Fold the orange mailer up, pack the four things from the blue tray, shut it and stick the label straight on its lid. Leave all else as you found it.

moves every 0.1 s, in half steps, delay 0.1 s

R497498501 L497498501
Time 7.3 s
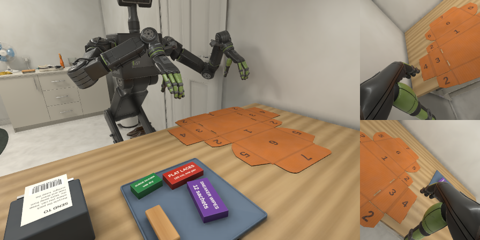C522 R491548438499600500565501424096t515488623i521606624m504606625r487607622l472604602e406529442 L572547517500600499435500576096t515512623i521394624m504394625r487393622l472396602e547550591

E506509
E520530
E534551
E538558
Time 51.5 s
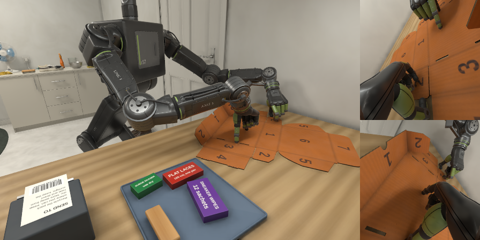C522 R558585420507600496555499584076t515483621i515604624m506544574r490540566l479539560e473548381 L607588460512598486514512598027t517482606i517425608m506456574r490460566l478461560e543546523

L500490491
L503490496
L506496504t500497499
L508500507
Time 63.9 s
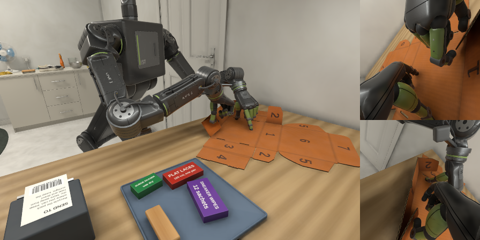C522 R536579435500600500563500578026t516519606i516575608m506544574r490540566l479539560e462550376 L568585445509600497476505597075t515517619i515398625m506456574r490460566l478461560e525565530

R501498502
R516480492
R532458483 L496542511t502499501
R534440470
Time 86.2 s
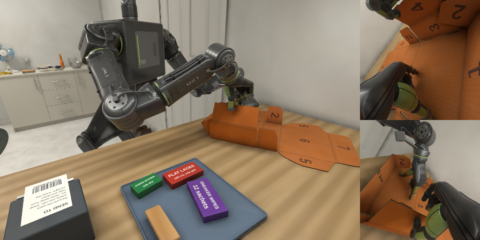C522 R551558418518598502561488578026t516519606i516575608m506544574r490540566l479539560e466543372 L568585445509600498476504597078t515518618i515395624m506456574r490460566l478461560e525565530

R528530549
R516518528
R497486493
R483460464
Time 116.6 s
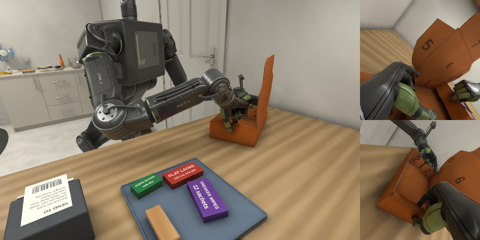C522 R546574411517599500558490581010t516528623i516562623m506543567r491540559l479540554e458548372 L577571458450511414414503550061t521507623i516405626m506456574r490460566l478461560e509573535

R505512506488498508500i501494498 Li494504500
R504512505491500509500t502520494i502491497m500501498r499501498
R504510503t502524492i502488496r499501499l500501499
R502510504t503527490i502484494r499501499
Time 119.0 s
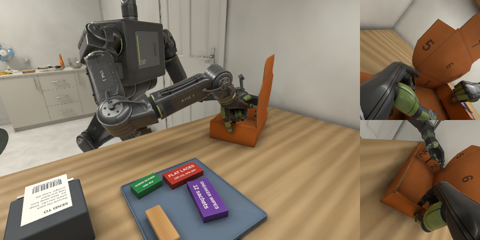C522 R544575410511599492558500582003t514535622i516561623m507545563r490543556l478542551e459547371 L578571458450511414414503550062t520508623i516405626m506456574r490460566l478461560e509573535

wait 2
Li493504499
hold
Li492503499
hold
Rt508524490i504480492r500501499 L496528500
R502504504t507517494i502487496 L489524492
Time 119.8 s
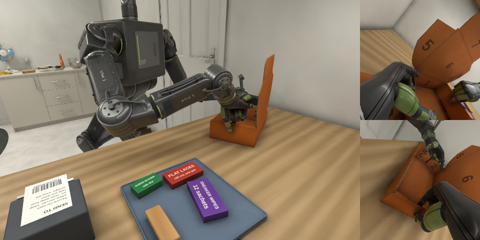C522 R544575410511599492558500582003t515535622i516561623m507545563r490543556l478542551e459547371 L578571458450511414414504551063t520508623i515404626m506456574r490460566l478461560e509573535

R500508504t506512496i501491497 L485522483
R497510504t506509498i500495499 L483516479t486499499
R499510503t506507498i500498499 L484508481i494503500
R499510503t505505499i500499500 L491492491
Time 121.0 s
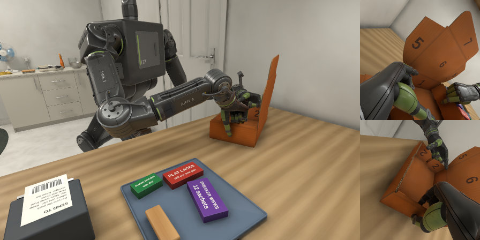C522 R545578411513599492558499582011t517529624i515564624m506545559r490542557l478542552e459548372 L575567455450511414414502551070t515512623i515398625m506456575r490460566l478461560e508574534

Rr500500501
R492518497
R492508497l500500501
R493498499t499506499i500496499m500499507 Lm501501500
R495492498
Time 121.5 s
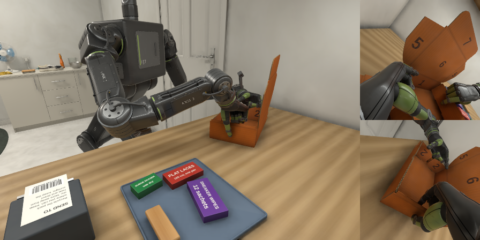C522 R545578411511599492558500582010t516530624i516565625m506545561r490542558l478541553e459548372 L575567455450511414414502551070t515512623i515399625m506456574r490460566l478461560e508574534

R495492498t500505499r500499501
R497496499i501494499
Rt501504499
Lm500500499
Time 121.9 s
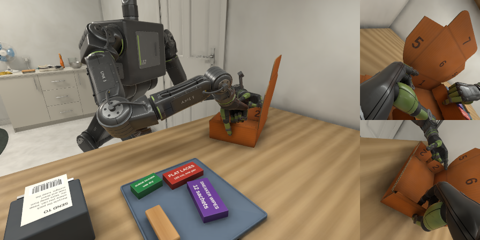C522 R545577410511599492558500582008t515531624i516564625m506544565r490542559l478541553e459547371 L575568455450511414414501551070t515512623i515399625m507457575r490460566l478461560e508574535

hold
Lm499500500
R496498500
R495498498 L498496501
hold
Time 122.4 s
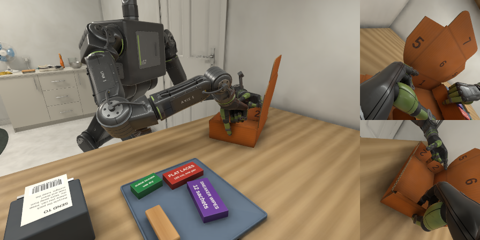C522 R544577410511599492558500582008t515531624i516564625m506544565r490542559l478541553e458547371 L575567455450511414414501551070t515512623i515399625m506457574r490460566l478461560e508574535

hold
R498498501
Rt502513497i502487496m500500502l501500501
Rt503524491i503476490m500500501
R498496501t504533485i505468484m500501500r499501499l500500499
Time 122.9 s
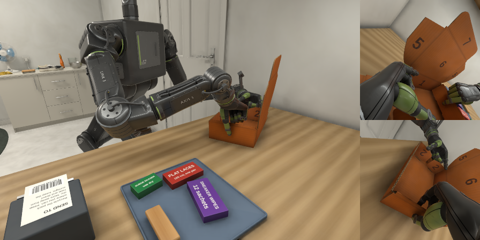C522 R544577410511599492558500582006t516532624i515562625m506544566r490541559l479541554e458547371 L575567455450511414414501551070t515512623i515399625m506457574r490460566l478461560e508574535

R498494501i506470485m500501499r499501498l500501498
Rt505533485m500501498
R498494501i505471486r500501498l500501498
Rt504531486 Lm500499500
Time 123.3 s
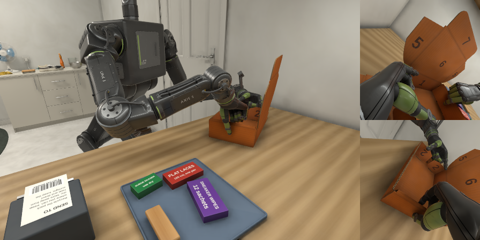C522 R544576410511599492558500582004t516534624i516560624m506545564r490543557l478542552e458547371 L575567455450511414414501551070t515512623i515399625m506457574r490460566l478461560e508574535

Rm500500499
hold
R498500501t504527488i505473487
R500510500t503520492i503480492r500500499
R500520500t502515495i502485495
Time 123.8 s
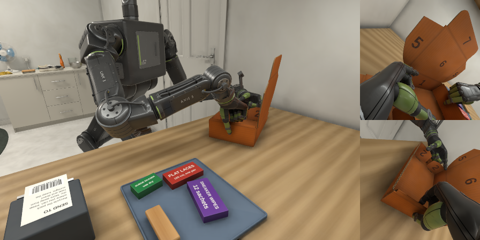C522 R544577410511599492558500582004t516534624i516561624m506545563r490543556l478542551e458547371 L575567455450511414414501551070t515512623i515399625m506456574r490460566l478461560e508574535

R501522502t502512496i502488496
R498528501t501510497i501491497 L498498501
R498532501t502509498i501493498
R497534499t500509498i501495499
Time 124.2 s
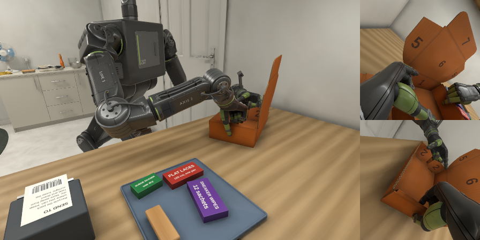C522 R545578410513599492558499582006t516531624i516559624m506546560r490543556l478542551e458548372 L574567455450511414414502551070t515512623i515399625m506456574r490460566l478461560e508574535

Rt500508498i500497500
R495528498i500498500
R495518498t500508498m500499504r500500501
R495508498i500498499m500499505l501499501
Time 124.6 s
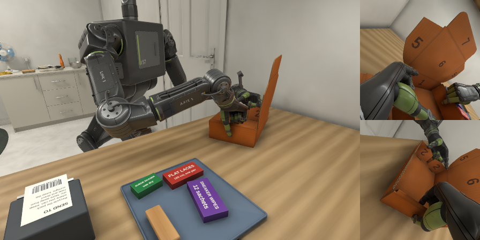C522 R545578411512599492558500582008t515530624i516560625m506545559r490543556l478542551e458548372 L574567455450511414414502551070t515512623i515399625m506456574r490460566l478461560e508574535

R495498498r500500502
R495490498t500507498m500499505l501499501 Lm500501500
R497490499t501505499l500500501
Rm500500503r500499501 Lm501501500
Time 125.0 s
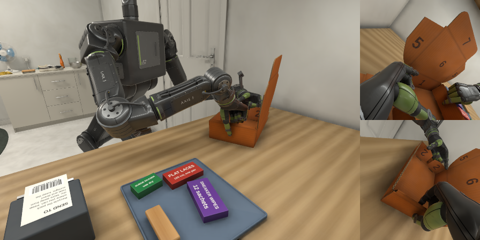C522 R544577410511599492558500582007t515532624i515563625m506544563r490543558l479541552e458547371 L575567455450511414414501551070t515512623i515399625m506457574r490460566l478461560e508574535

Rl500500501 Lm501500500
Rt500505499
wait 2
Rt501513496i502487496m500500502r500500501l501500501
Rt502524491i504476490
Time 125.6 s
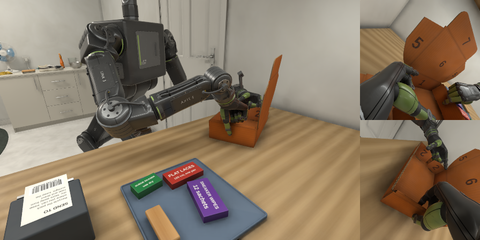C522 R544577410511599492558500582007t515531624i515562625m506544565r490542558l478541553e458547371 L575567455450511414414501551070t515512623i515399625m507457574r490460566l478461560e508574535

Rt504533485i506468484m500500501r500500499l500500499 Lm499499500
R498496501i506470485m500501499r500501498l500501498
R498494501t504533485
R498494501m500500498r500501498
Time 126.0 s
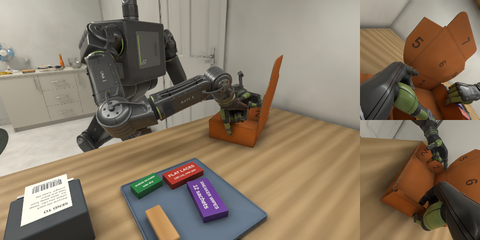C522 R544576410511599492558500582003t515533624i516558624m506545564r490542558l478541552e458547371 L575567455450511414414501551070t515512623i515399625m506456574r490460566l478461560e508574535

R498494501 Lm500501500
Rl500500499
hold
hold
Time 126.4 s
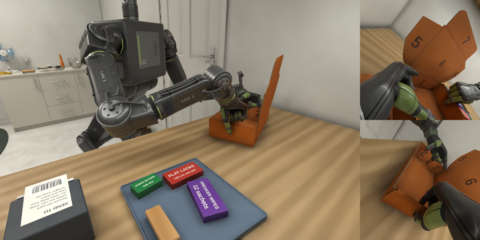C522 R544576410511599492558500582003t515534624i516559624m507545563r490543556l478542551e458547371 L575567455450511414414501551070t515512623i515399625m506457574r490460566l478461560e508574535

R498502501499502498500t502516494i503485494
R498504501t500499500i500500501l500500501
R498504501t500497500i500502500
R498502501t500496500i499504500
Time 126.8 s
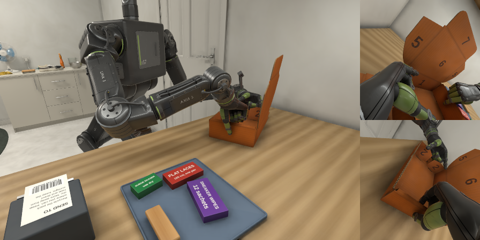C522 R544577410512599491559500581005t516533624i517561625m507545563r490543556l478542551e458548371 L575567455450511414414501551070t515512623i515399625m506457574r490460566l478461560e508574535

Rt500497500i500503499
Rt500505499i499497499m500499511r500497510l501497508
Rt501514497i501487497m500499509r500498507l501498506
Rt501518496i502484496m500500503r500499502l501499502
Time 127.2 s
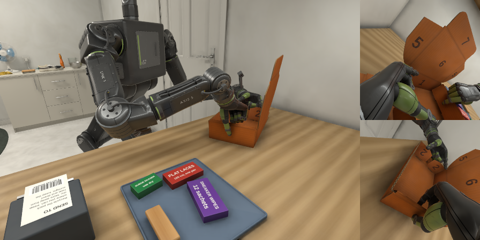C522 R544577410512599492559500581008t515530624i515564625m507543566r490541561l478540555e458548371 L575567455450511414414501551070t515512623i515399625m506457574r490460566l478461560e508574535

R498502501t502520494i503482494m500501499
R498498501t502523491i503480492m500500497
R498494501t503526490i504478491m500500497r500500497l501501498
R498490501t503526489i504477490l500501498
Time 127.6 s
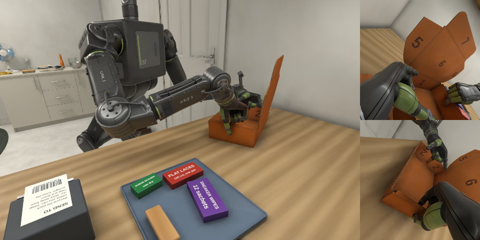C522 R544577410512599491559500581004t515534624i516560624m507544565r490541560l479540555e458547371 L575567455450511414414501551070t515512623i515399625m506457574r490460566l478461560e508574535

R498488501t503526489i505476489m500501498r500501497l500501498
R498490501t501526489i501474488l500500498
R498496501t501528487i502471485r499501498l500501498
R498502501r499501499
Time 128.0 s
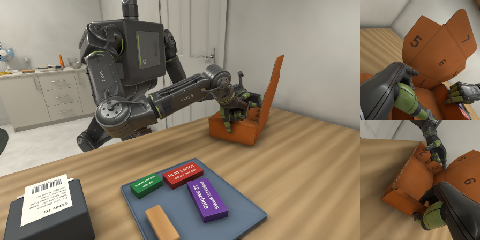C522 R544575410512599491559500581002t515536623i516560625m507545563r490542557l479541552e458547371 L575567455450511414414501551070t515512623i515399625m506457574r490460566l478461560e508574535

Rr499501499
Rr500501499
hold
hold
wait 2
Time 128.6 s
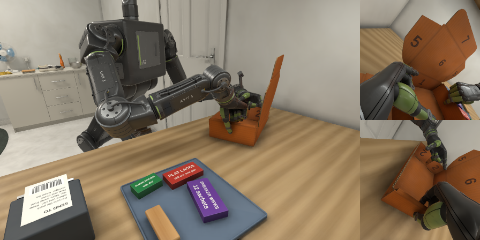C522 R544576410512599491559500581002t515536623i516560624m507545563r490543556l478542551e458547371 L575567455450511414414501551070t515512623i515399625m506457574r490460566l478461560e508574535

R501498502
hold
R499496503
hold
hold
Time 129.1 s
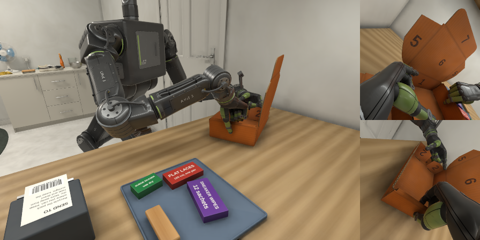C522 R544576410512599491559500581002t515536623i516560624m507545563r490543556l478542551e458547371 L575567455450511414414501551070t515512623i515399625m506457574r490460566l478461560e508574535

R497502499
R497506499500498500500
hold
R498498501
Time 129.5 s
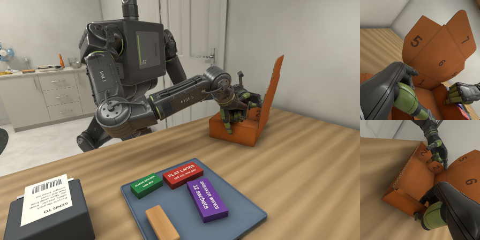C522 R544577410512599492558500582001t515536623i516560624m507545563r490543556l478542551e458547371 L575567455450511414414501551070t515512623i515399625m506457574r490460566l478461560e508574535

R498494501
hold
R500494500
hold
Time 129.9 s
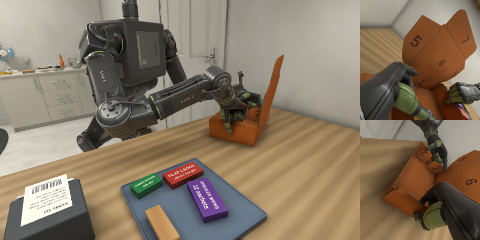C522 R544576410512599492558500582001t515536623i516560624m507545563r490543556l478542551e458547371 L575567455450511414414501551070t515512623i515399625m506457574r490460566l478461560e508574535

hold
hold
R497510499501500502500t503520492i504478490
R496522500t502514495i503483494
R496522502t501510497i502487496
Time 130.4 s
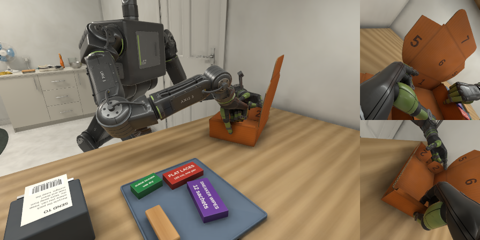C522 R544577410511599492558500582002t515536623i516560624m507545563r490543556l478542551e458548371 L575567455450511414414501551070t515512623i515399625m506457574r490460566l478461560e508574535

R496528502t501509497i501489496
R496532500t501507498i501491497
R495534498i501495499
Rt501507498i500497499
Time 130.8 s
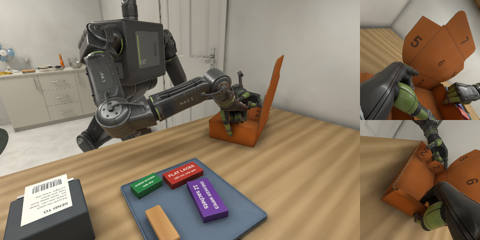C522 R545578410513599492558499582004t515533624i516558624m507546560r490543556l478542551e458548372 L574567455450511414414502551070t515512623i515399625m506457574r490460566l478461560e508574535

hold
R492520497t501507499i500498500 L501500497
R492508497t501506499m500499504r500500501
R493498499m500499505l500500501
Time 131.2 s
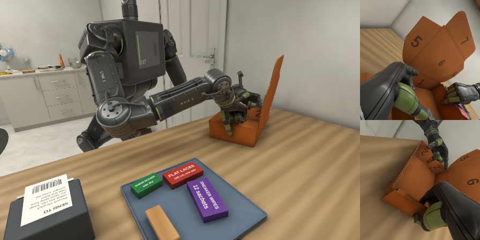C522 R545578410512599492558500582005t514533624i516559624m507546560r490543556l478542551e458548372 L575567455450511414414501551070t515512623i515399625m506457574r490460566l478461560e508574535

R495492498t501505499r500500502
R496492500t501504499l501499501 Lm501499500
Ri501495498m500500503l501499501
hold
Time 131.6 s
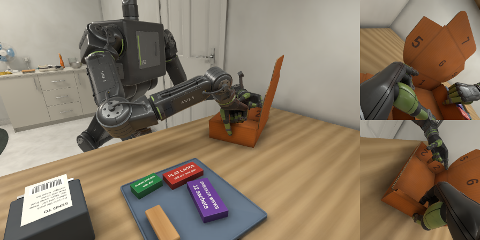C522 R544577410511599492558500582005t515533624i515561625m507544564r490543558l478541552e458547371 L575567454450511414414501551070t515512623i515399625m506456574r490460566l478461560e508574535

Rr500499501
Rt500505499i501494499 Lm499500500
Rt500509498i501491498l500500501
Rt502519493i503481493m500500502
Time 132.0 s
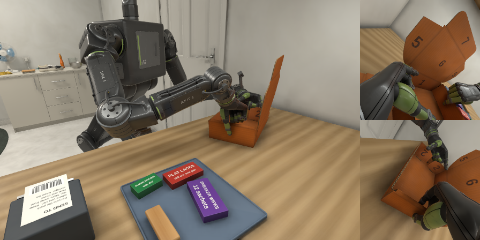C522 R544577410511599492558500582005t515533624i516561625m507544565r490542559l479541553e458547371 L575567455450511414414501551070t515512623i515399625m506456574r490460566l478461560e508574535

Rt503530487i505471486m500500501
R500496500499502498500t504533484i506469483m500500499r500501499l500500499
Rt504534484i506470484r500501498l500501498
R498494501m500500498
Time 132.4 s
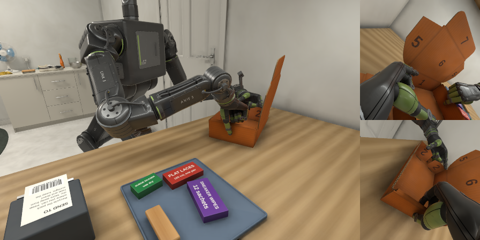C522 R544576410511599491559500581001t515535624i517557624m507545564r490542558l478541553e458547371 L575567455450511414414501551070t515512623i515399625m506456574r490460566l478461560e508574535

R498492501r500501498
Lm501501500
hold
hold
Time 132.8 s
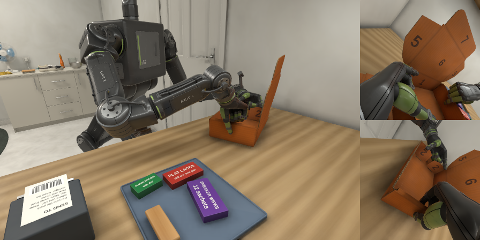C522 R544576410511599491559500581000t515536624i516557624m507545563r490543556l478542551e458547371 L575567455450511414414501551070t515512623i515399625m506457574r490460566l478461560e508574535

hold
R499504503502498499500t504528488i505475487l500500499
R497512504t503525490i504477489
R496516502t503523491i504479490
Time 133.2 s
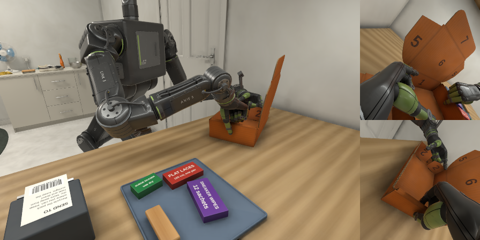C522 R544577410512599492558500582000t515536624i516557624m507545562r490543556l478542551e458548371 L575567455450511414414501551070t515512623i515399625m507457574r490460566l478461560e508574535

R498516501t502519493i503483493
R497524499
R497528499i503482492
R497532499500500504500i502483493
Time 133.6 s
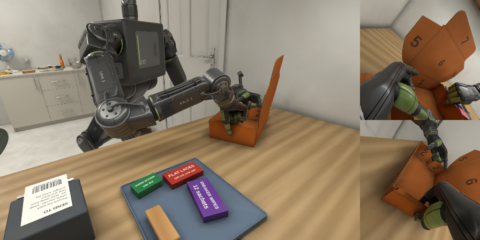C522 R544577410513599492558499581001t515535624i517557624m507546561r490543556l478542551e458548372 L574567455450511414414502551070t515512623i515399625m507457574r490460566l478461560e508574535

R496534500
hold
R495532498i503486494
hold
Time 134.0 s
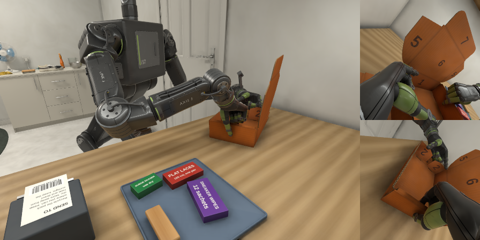C522 R545578411513599492558499581002t514534624i518555624m507546560r490543556l478542551e458548372 L574567455450511414414502551070t515512623i515399625m507457574r490460566l478461560e508574535

hold
R495534498t502519493i501488495
R495538498
R495540498t502518494
R495542498i502490496
R494542496
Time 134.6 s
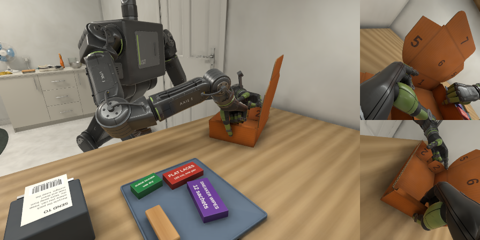C522 R545578411513599492558499581002t514533624i517553623m507546559r490543556l478542551e458548372 L574567455450511414414502551070t515512623i515399625m507457574r490460566l478461560e508574535

R492542497
hold
hold
R493542499
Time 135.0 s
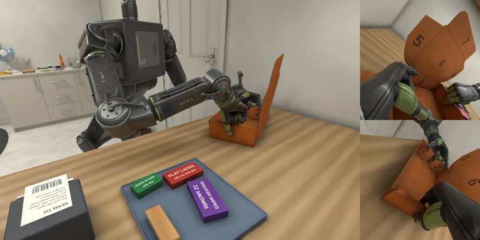C522 R545578410513599491558499581001t514533624i517552622m507545559r490543556l478542551e458548372 L574567455450511414414502551070t515512623i515399625m507457574r490460566l478461560e508574535

hold
hold
R493542499t502517495i500495498
Rt502516495i500496498
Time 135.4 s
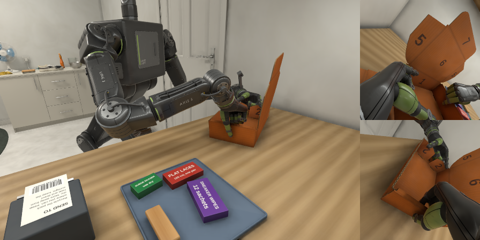C522 R545578410513599491558499581000t514533624i517551622m507545558r490543556l478542551e458548372 L574567455450511414414502551070t515512623i515399625m507457574r490460566l478461560e508574535

R493544499t502515496i500497499
hold
R493544499t502514496i500498500
hold
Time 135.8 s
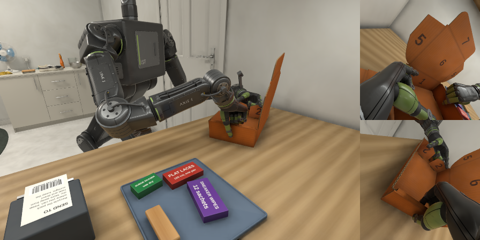C522 R545579410513599491558499581002t514532625i517551622m507545558r490543556l478542551e458548372 L574567455450511414414502551070t516512623i515399625m507457574r490460566l478461560e508574535

Lt499500500
hold
hold
Lt499499500
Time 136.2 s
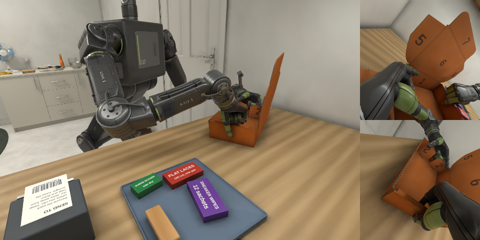C522 R545579411513599491558500581002t514532625i517552623m507545558r490543556l478542551e458548372 L574567455450511414414502551070t516513623i515399625m507457574r490460566l478461560e508574535

Rt502514496
R492542497i500499499
Rt502513497
R492544497i500501500
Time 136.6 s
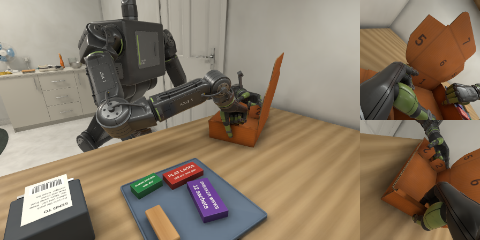C522 R545579411513599491558500581002t514531625i517552623m507545558r490543556l478542551e458548372 L574567455450511414414502551069t515511623i515399625m507457574r490460566l478461560e508574535

Rt502512497 Lt499501500
R492546497
hold
hold
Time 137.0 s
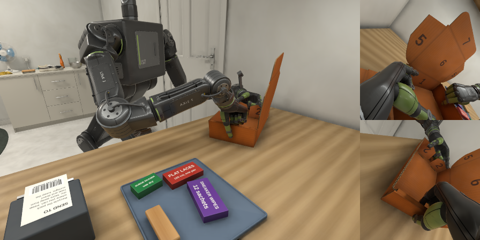C522 R545579411513599491558500581003t514531625i517552623m507545557r490543556l478542551e458549372 L574567455450511414414502551070t515513623i515399625m507457574r490460566l478461560e508574535

hold
hold
hold
Rt502512497
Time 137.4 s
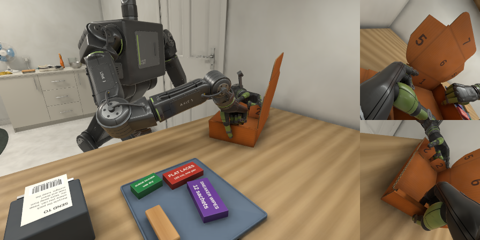C522 R545579411513599491558500581003t514531625i517552623m507545557r490543556l478542551e458549372 L574567455450511414414502551070t515512623i515399625m507457574r490460566l478461560e508574535

hold
R503502496500500500500
hold
hold
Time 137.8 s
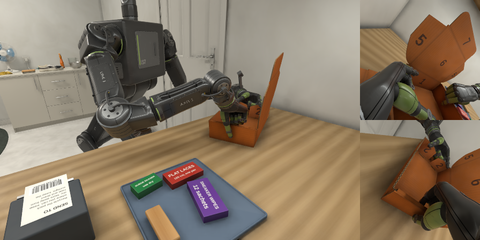C522 R546578410513599490558501582003t514532625i517554623m507545560r490543556l478542551e459548372 L575567455450511414414501551070t515512623i515399625m507457574r490460566l478461560e508574535

R496506500
Rt501510497
hold
R496514500
R496520500
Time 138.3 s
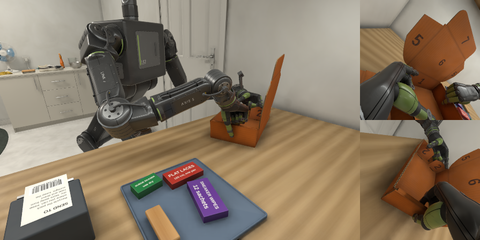C522 R546578410513599491558500581003t514532625i517554623m507546560r490543556l478542551e458548372 L575567455450511414414501551070t515512623i515399625m507457574r490460566l478461560e508574535

R496524500
R496530500
R496534500t502511497
R495538498
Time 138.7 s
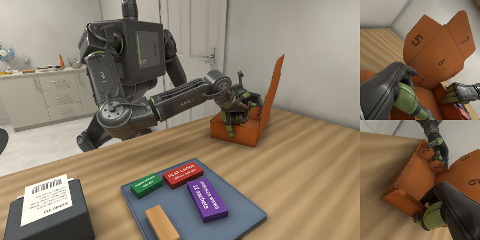C522 R546579410515598491558499581003t514531625i517553623m507545559r490543556l478542551e458549372 L575567455450511414414502551070t515512623i515399625m507457574r490460566l478461560e508574535

hold
hold
hold
hold
